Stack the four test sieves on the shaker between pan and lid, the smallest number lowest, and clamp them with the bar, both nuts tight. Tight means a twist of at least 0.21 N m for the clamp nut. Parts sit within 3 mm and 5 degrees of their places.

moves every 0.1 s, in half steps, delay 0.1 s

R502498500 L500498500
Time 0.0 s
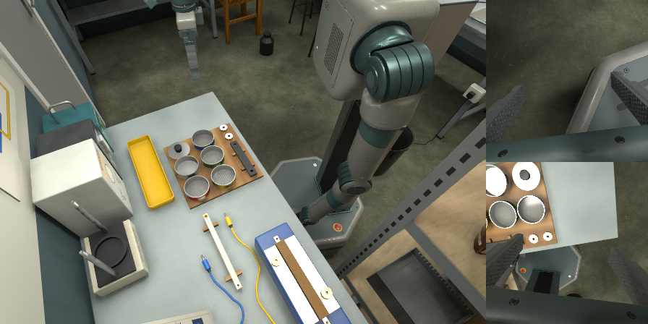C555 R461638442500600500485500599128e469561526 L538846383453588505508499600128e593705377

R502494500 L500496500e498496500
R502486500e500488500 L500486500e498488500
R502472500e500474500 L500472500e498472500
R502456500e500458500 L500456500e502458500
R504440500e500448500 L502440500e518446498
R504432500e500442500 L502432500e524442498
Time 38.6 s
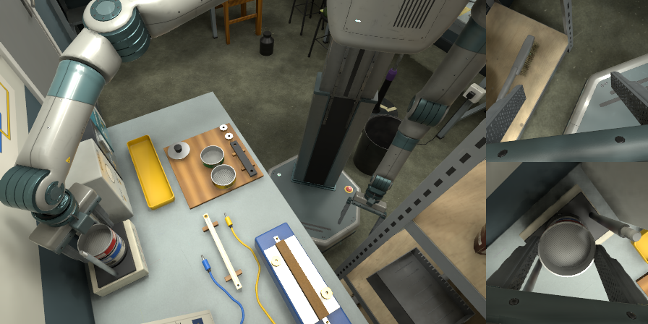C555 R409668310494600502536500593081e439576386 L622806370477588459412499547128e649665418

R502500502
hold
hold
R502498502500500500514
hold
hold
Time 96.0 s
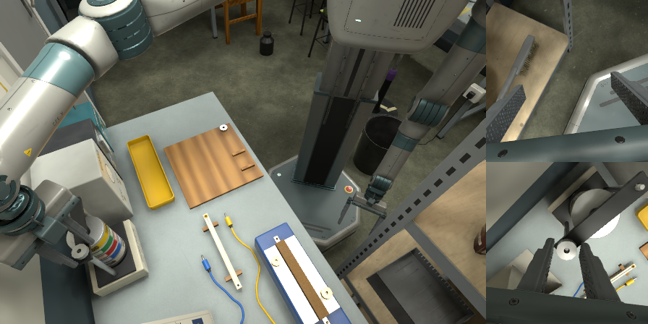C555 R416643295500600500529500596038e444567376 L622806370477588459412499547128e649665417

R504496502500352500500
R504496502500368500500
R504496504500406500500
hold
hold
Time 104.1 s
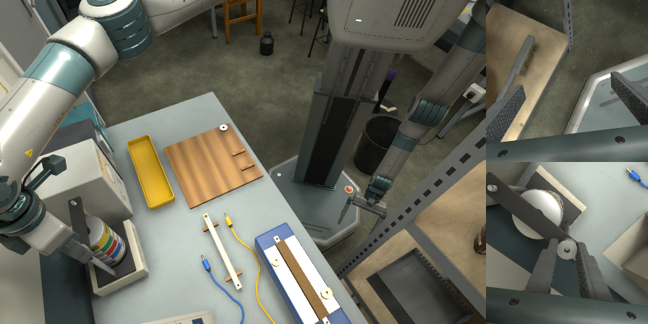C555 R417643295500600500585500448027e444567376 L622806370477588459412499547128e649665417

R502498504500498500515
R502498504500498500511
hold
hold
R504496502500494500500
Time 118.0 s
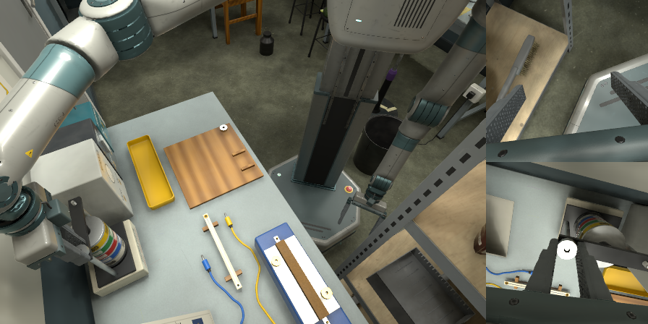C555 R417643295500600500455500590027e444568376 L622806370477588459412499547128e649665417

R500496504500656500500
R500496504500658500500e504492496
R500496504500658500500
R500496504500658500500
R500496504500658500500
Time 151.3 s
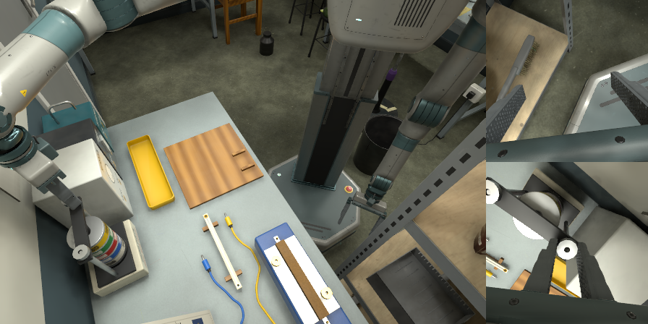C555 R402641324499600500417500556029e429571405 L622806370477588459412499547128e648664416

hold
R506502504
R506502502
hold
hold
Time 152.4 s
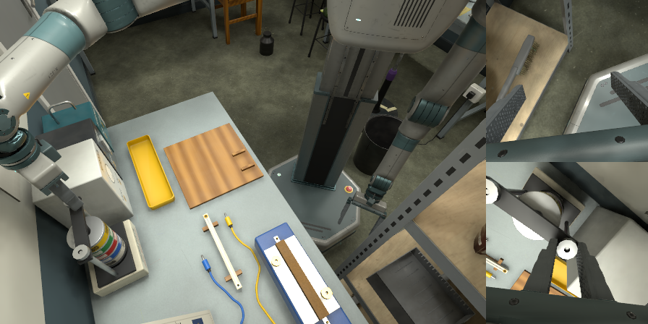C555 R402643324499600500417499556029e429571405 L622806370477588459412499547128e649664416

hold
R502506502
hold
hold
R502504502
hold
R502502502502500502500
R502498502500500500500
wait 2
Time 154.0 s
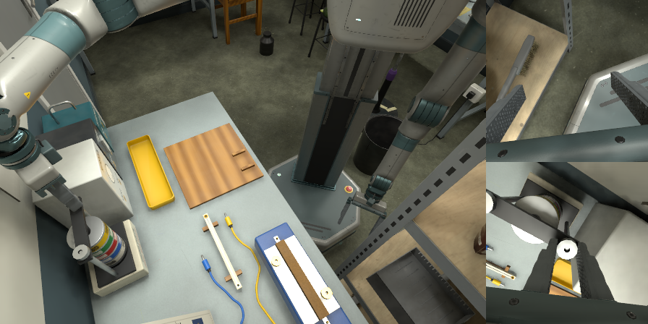C555 R402643324499600500429500570029e429571405 L622806370477588459412499547128e648664416

R502498500500646500500
R502498500500654500500
R502498500500656500500
R502498502500658502500
R502498502500658502500
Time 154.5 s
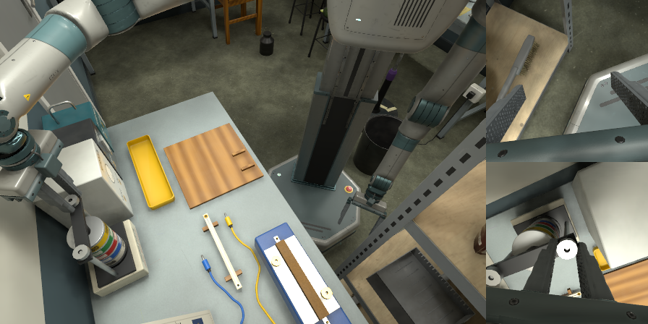C555 R402643324499600501517500599029e430572404 L622806370477588459412499547128e648664416

R500498502500658502500
R500498502500658500500
R500498502500658500500
R502498502500656500500
R502498502500654500500
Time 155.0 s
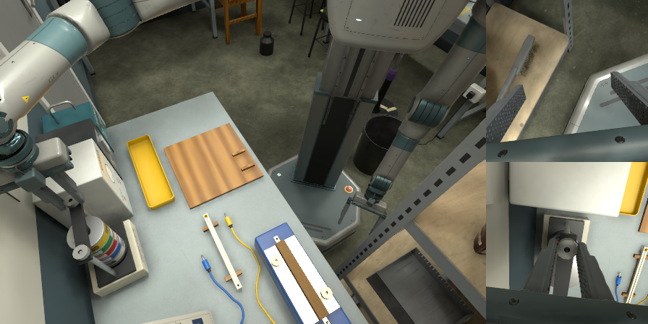C555 R402643324500600501594500534029e430574403 L622806370477588459412499547128e648664416

R502498502500642500500
R502498502500622500500
R502498502500584500500
R502498502500548500500
hold
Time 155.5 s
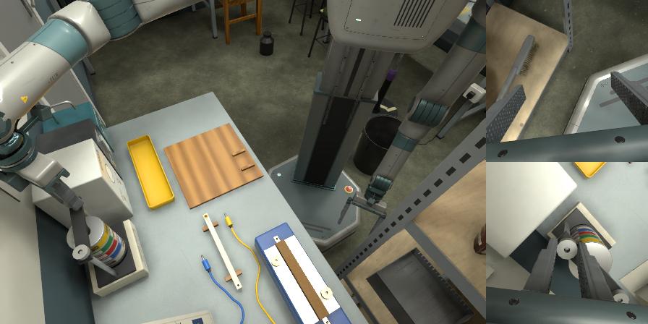C555 R402643324501600501589500455029e430575403 L622806370477588459412499547128e648664416

hold
hold
hold
R502498502500500500515
R502498502500500500509
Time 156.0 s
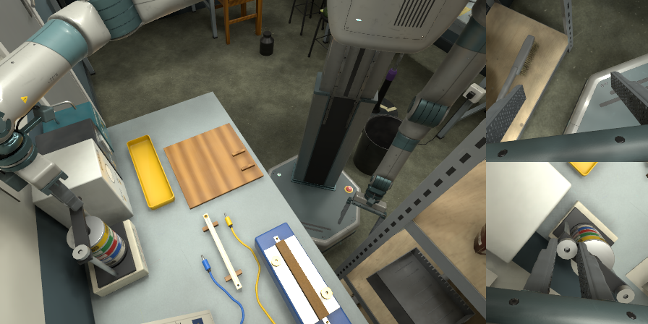C555 R402643324501600501587500450031e430575403 L622806370477588459412499547128e648664416

hold
R504496502
R504496502500494500500
R504496502500464500500
R504496502500426500500
R504496502500388500500
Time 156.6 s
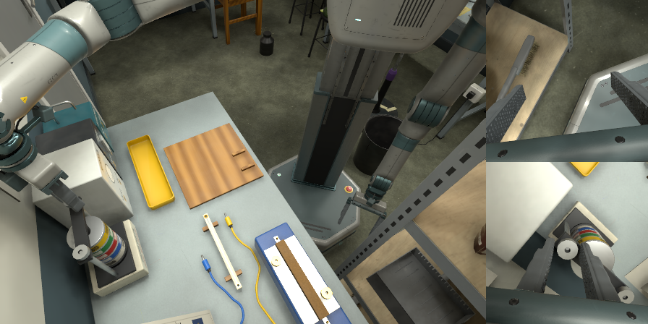C555 R402643324501600501589500454038e430575403 L622806370477588459412499547128e648664416

R502496502500364500500
R502496502500352500500
R502498502498348500500
R502498504498344500500
R502498504500344500500
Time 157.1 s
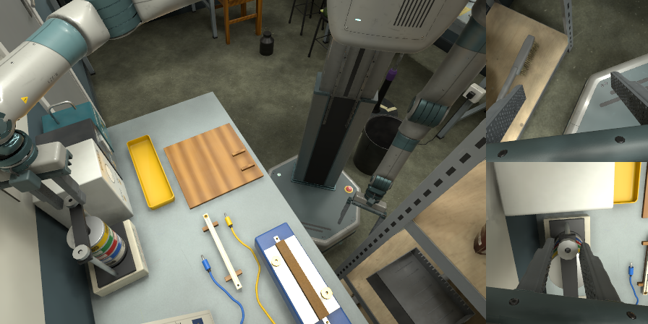C555 R402643324500600501594499535038e430574403 L622806370477588459412499547128e648664416

R502496502500344500500
R504496502500344500500
R504496502500344500500
R504496502500344500500
R502496502500352500500
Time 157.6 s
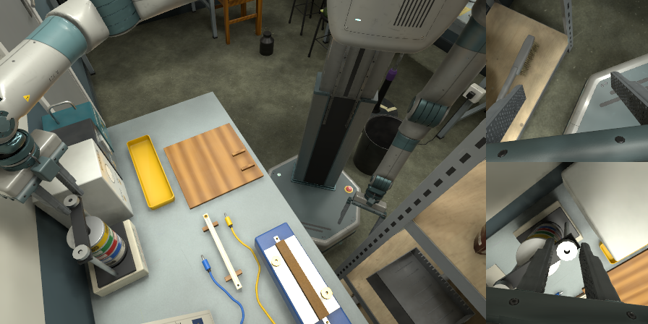C555 R402643324499600500517500599038e430573404 L622806370477588459412499547128e648664416

R502496502500368500500
R502498502500406500500
hold
hold
R504496502500492500478
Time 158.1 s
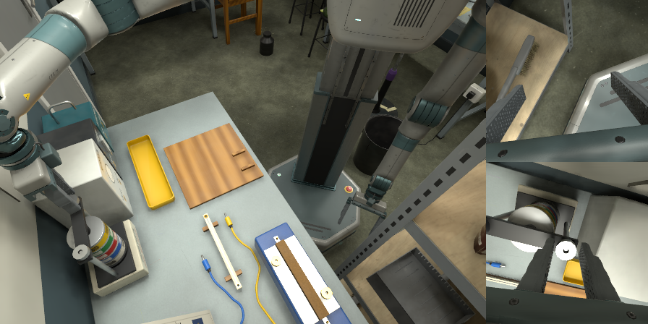C555 R402643324499600500442500582038e429572405 L622806370477588459412499547128e648664416

hold
hold
hold
R502496502500506502500
R502496502500536502500
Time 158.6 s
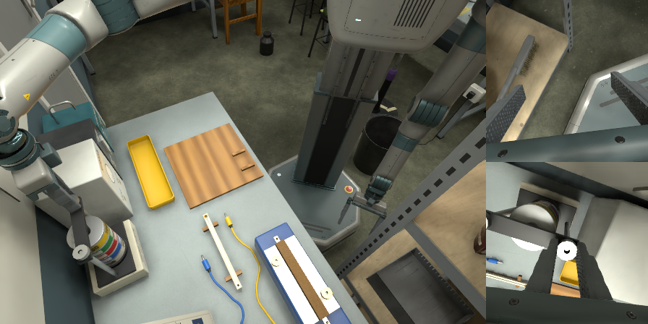C555 R402643324500600500439500579027e429572405 L622806370477588459412499547128e649664416

R502496504500574502500e502498498
R502496504500612502500 Le498500498
R502496504500636500500
R502496504500648500500
R502496504500654500500
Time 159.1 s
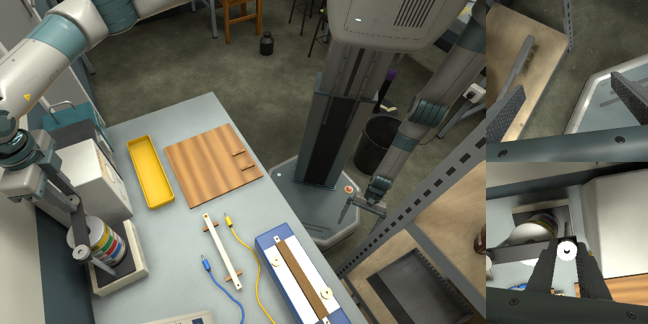C555 R402643324499600500493500600027e430572405 L622806370477588459412499547128e648664416

R502496504500656500500
R502496502500656500500
R502496502500656500500
R502496502500656500500
R502496502500658500500
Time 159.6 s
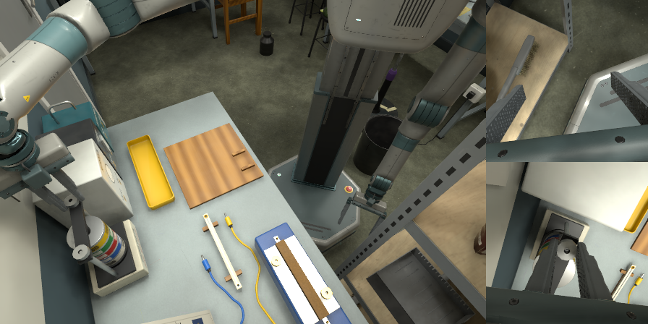C555 R402643324500600501582500557027e430574404 L622806370477588459412499547128e648664416

R502496502500656500500
R502496502500648500500e502498494
R502496502500632500500
R502496502500594500500
R502496502500554500500
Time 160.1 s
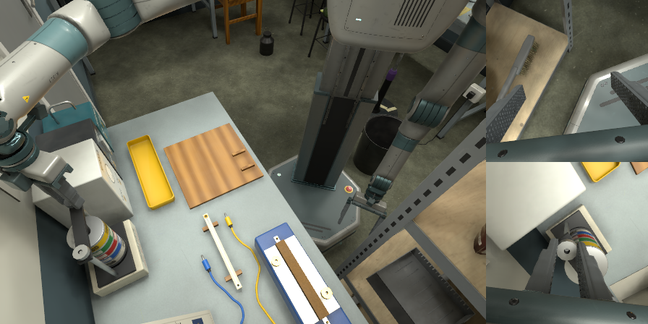C555 R402643324501600501593500465027e430574404 L622806370477588459412499547128e648664416

R502496502500524500500
hold
hold
hold
R502496502500500500515
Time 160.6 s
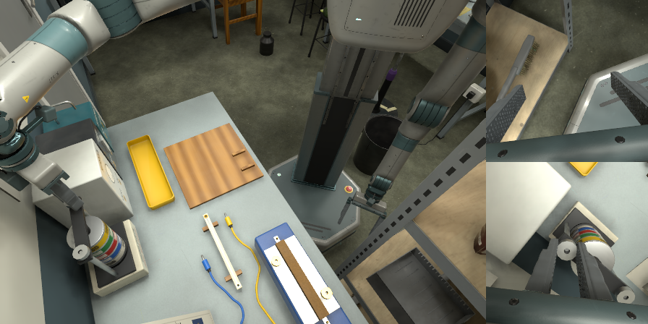C555 R402643324501600501586500450027e430574404 L622806370477588459412499547128e648664416

R502496502500500500511
hold
hold
R504496502500494500500
R504496502500464500500
R504496502500428500500
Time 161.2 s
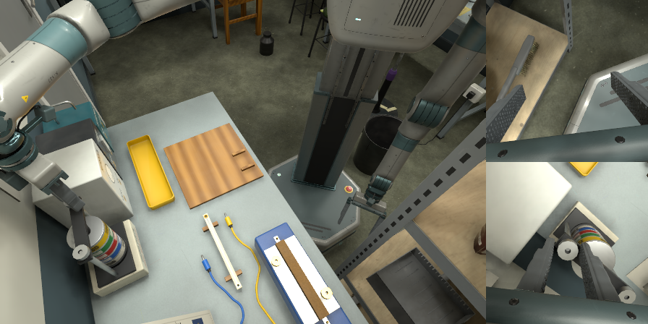C555 R402643324501600501586500450038e430574404 L622806370477588459412499547128e648664416

R502498502500390500500
R502498502500366500500
R502498502500352500500
R502496502500346500500
R502496502500344500500
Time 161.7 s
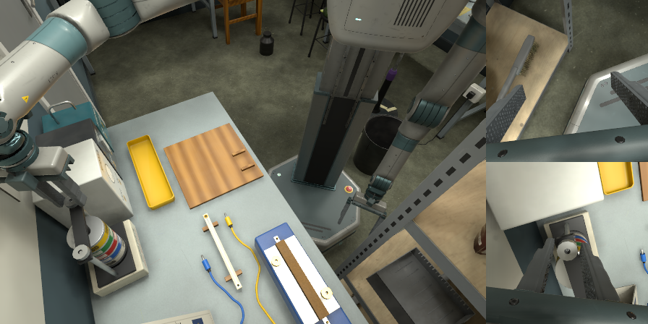C555 R402643324500600501599500514038e430573404 L622806370477588459412499547128e648664416

R502496502500344500500
R502498502500344500500
R502496502500344500500
R502496502500344500500
R504496500500344500500
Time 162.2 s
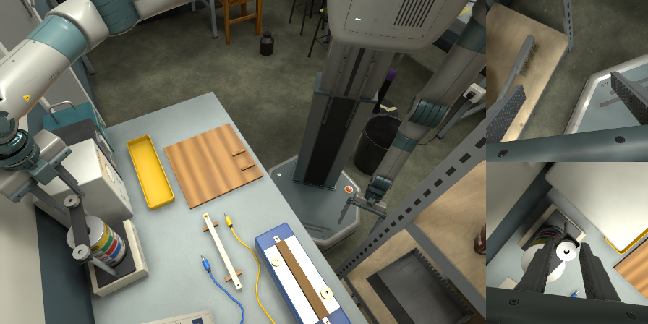C555 R402643324499600501538500593038e430573404 L622806370477588459412499547128e648664416

R504496500500344500500
R504498500500344500500
R504498502500354500500
R504498502500370500500
R504496502500408500500
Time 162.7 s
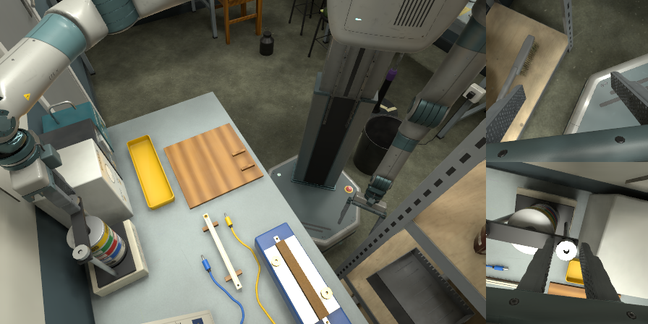C555 R402643324499600500440500580038e429572405 L622806370477588459412499547128e648664416

hold
hold
R502498502500492500478
hold
hold
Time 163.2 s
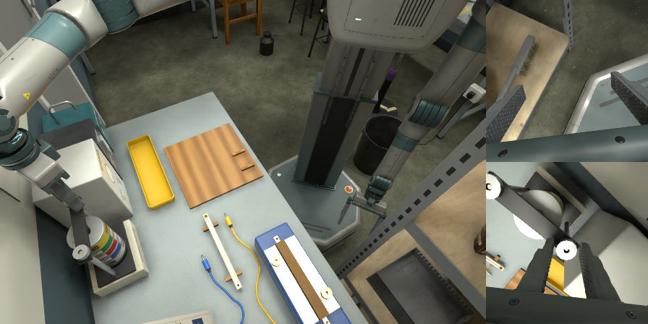C555 R402643324500600499414500550036e429572405 L622806370477588459412499547128e648664416

hold
R502498502500506502500
R502498502500536502500
R502498502500572500500
R502498502500610500500
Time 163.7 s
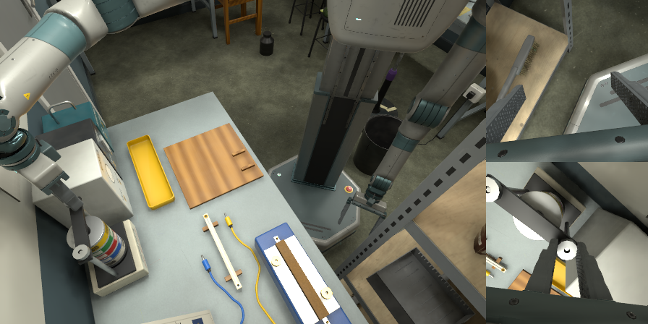C555 R402643324500600500418500557027e429572405 L622806370477588459412499547128e648664416

R502498502500634500500
R502498504500646502500
R502498504500652502500
R502498504500656502500
R502498504500656500500
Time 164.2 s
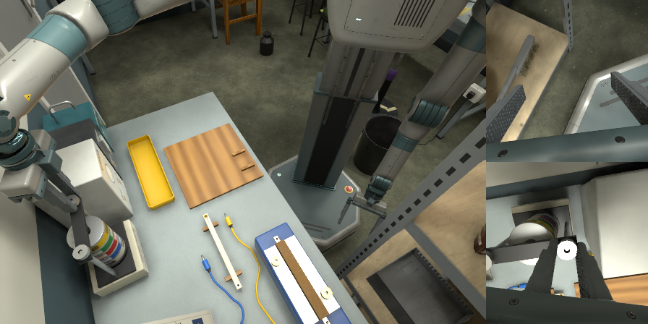C555 R402643324499600500493500600027e430573405 L622806370477588459412499547128e648664416

R502498504500658500500
R502498504500658500500
R502498504500658500500e502500492
R502498504500656500500
R502498504500656500500
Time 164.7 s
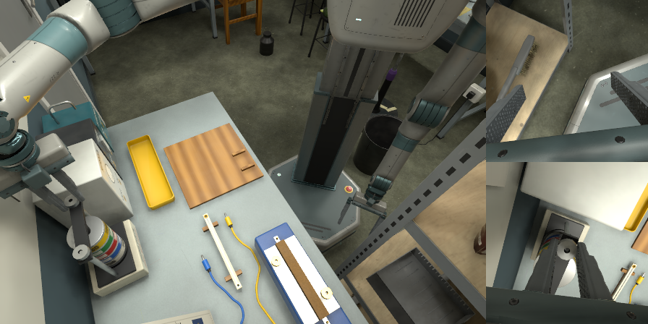C555 R402643324500600501583500556027e430574404 L622806370477588459412499547128e648664416

R502498504500654500500
R502498502500646500500
R502498502500630500500
R502498502500592500500
hold
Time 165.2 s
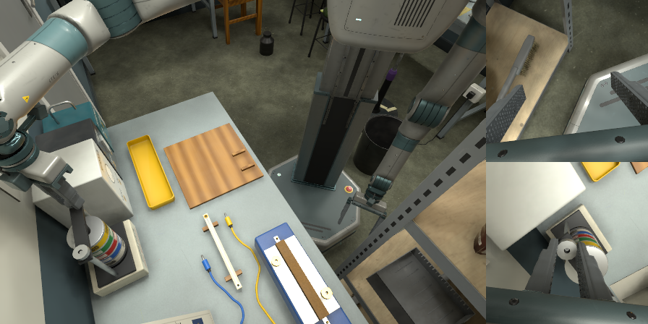C555 R402643324500600501593500464027e430574404 L622806370477588459412499547128e648664416

R502498504500524500500
hold
hold
hold
hold
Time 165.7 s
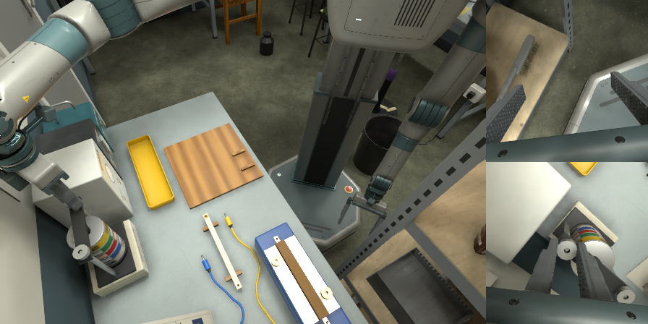C555 R402643324501600501586500449027e430574404 L622806370477588459412499547128e648664416

R502498504500498500514
R502498504500498500511
R502496502
hold
R504496500500494500500
R504496500500464500500
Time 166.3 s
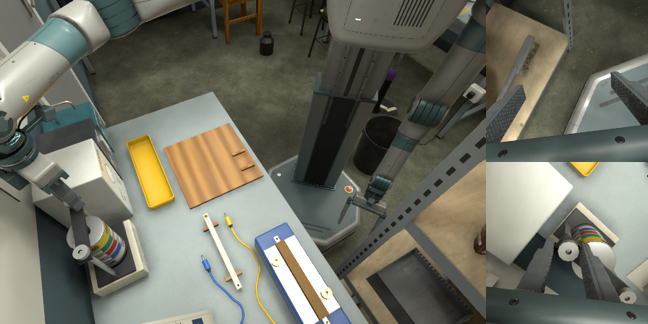C555 R402643324501600501587500450038e430574404 L622806370477588459412499547128e648664416

R504496502500428500500
R502496502500392500500
R502496502500368500500
R502496502500354500500
R504498502500346500500
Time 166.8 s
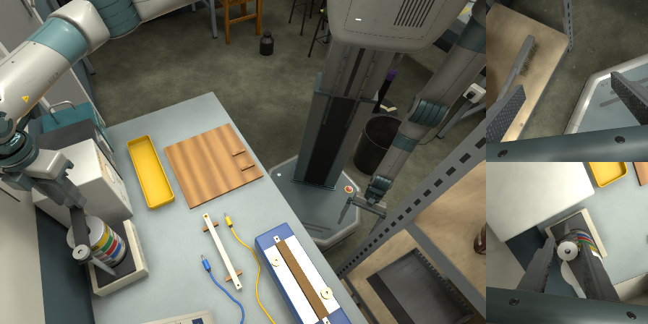C555 R402643324500600501600500495038e430574404 L622806370477588459412499547128e648664416

R504498502500344500500
R502498502500344500500
R502496502500344500500
R502496502500344500500
R502496502500342500500
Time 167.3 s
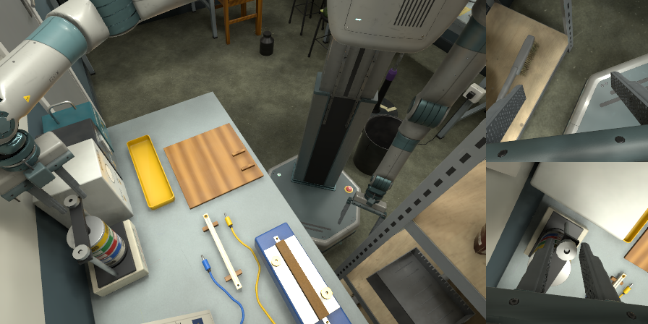C555 R402643324499600501556500583038e430573404 L622806370477588459412499547128e648664416

R502496500500342500500
R504496500500344500500
R504496500500346500500
R504498502500354500500
R504498502500370500500
